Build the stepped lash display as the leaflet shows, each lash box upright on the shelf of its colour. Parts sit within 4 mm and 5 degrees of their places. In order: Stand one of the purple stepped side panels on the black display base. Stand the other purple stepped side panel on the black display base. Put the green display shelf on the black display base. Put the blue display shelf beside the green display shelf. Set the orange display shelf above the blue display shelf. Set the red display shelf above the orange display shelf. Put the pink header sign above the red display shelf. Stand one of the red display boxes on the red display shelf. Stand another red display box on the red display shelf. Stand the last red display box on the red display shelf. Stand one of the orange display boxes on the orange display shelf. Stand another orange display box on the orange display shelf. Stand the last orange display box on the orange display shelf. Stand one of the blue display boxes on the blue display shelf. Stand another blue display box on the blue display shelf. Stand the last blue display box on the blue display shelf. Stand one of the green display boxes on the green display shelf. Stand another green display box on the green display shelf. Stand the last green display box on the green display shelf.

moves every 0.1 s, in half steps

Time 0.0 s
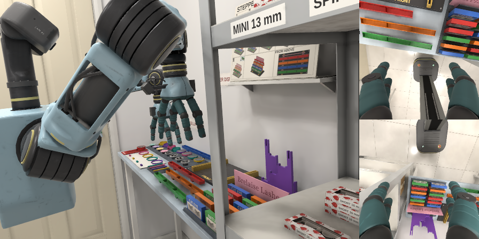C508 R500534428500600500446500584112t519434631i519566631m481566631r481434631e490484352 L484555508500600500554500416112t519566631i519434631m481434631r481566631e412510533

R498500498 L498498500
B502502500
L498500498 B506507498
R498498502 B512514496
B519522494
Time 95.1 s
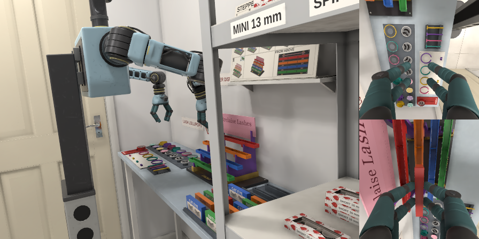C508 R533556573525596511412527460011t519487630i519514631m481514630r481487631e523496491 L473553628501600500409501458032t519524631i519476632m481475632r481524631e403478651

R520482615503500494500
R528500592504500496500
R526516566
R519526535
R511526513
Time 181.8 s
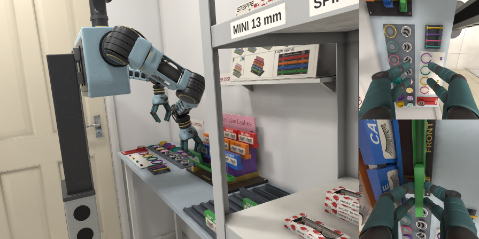C508 R511590580521597511412523459014t519485631i519515631m481515631r481485631e511511503 L473553628501600500409501458032t519524631i519476632m481475632r481524631e403478651

R500492498t500495500i500505500m500505500r500495500
R498478496t500494500i500506500m500506500r500495500
R493464493t500496500i500504500m500504500
R476460472
R459466447
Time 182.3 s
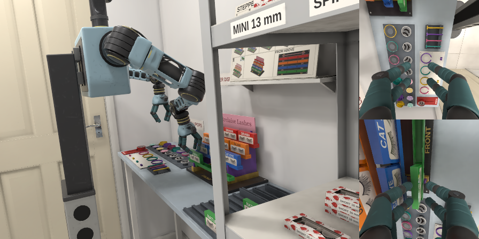C508 R508584578521597511412524459025t519480631i519521631m481520631r481480631e513509501 L473553628501600500409501458032t519524631i519476632m481475632r481524631e403478651

R471478416498500502500
R497490394496500504500i500499500e537488415
R526500381497500506500e537482398
R542506376497500506500e533478391
R548508375497502506500
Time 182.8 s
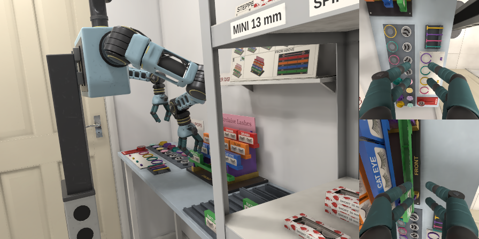C508 R510583556518598510411521459024t519480631i519520631m481521631r481480631e520507483 L474553628501600500409501458032t519524631i519476632m481475632r481524631e403479651

R550508377495502506500t500501500i500499500m500498500r500502500
R550508377495502506500i500500501m500499500r500501500
R550506379497500506500i500500501
R550506377497500506500i500501500
R550506379497500506500i500500499e486460401
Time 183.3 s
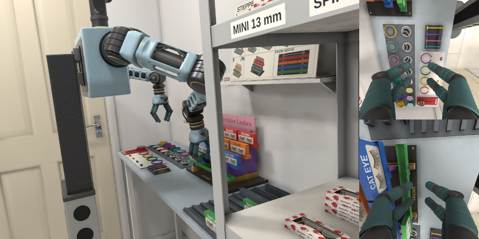C508 R521584530513599507410515459023t519480631i519520632m481520631r481481631e521501458 L473553628501600500409501458032t519524631i519476632m481475632r481524631e403479651

R550508379495500506500e482458407
R550508379497502506500e477458414
R550506379497502506500
R550504379497502506500m500499500r500501500
R550506379495500506500i500499500
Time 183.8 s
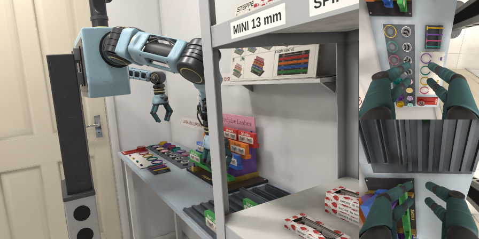C508 R531586504508600505409510459023t519480631i519520631m481519631r481481631e515492438 L474553628501600500409501458032t519524631i519476632m481475632r481524631e403479651

R550506379495500506500
R550506379
R550506379496500504500m500499500r500501500
R550508379496500504500t500501500m500501500r500499500
R550508381497502506500m500501500r500499500
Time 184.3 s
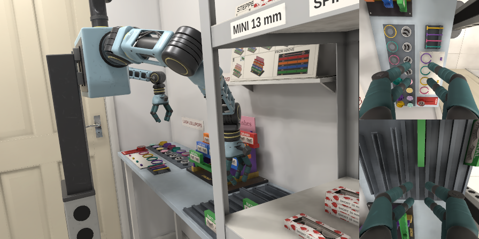C508 R541588480504600503409505459022t519481631i519519631m481518631r481482631e507486427 L474553628501600500409501458032t519524631i519476632m481475632r481524631e403479651

R548508383497502506500m500501500
R547510390496500504500
R536518409496500504500m500499500
R526528434
R513532463r500501500
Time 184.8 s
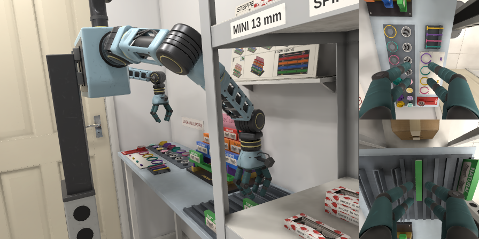C508 R550592457500600501409500459021t519481631i519519631m481519631r481481631e504485424 L474553627501600500409501458032t519524631i519476632m481475632r481524631e403479651

R507528483e511508513
R500518496e511504511
R498506500
hold
hold
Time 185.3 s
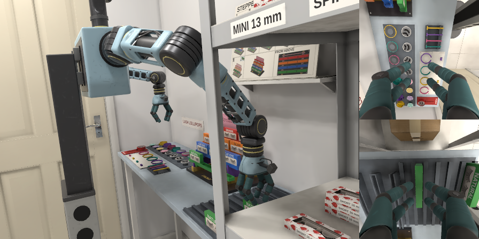C508 R551595456500600501409500459021t519481631i519519631m481518631r481482631e505486426 L474553628501600500409501458032t519524631i519476632m481475632r481524631e403479651

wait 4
R496498502
hold
hold
R498500500
hold
R498502500
